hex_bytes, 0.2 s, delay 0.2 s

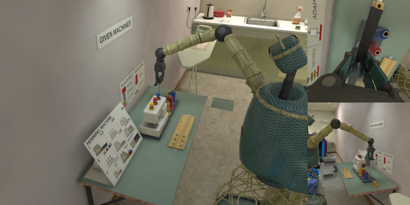R 62 927 1807, -1 100 1, 95 2 -33, 21. Base. Camera 1933, 1 54 84, 100 -2 0

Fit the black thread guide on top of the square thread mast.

80A7F87AA7F88127FEA46800800800
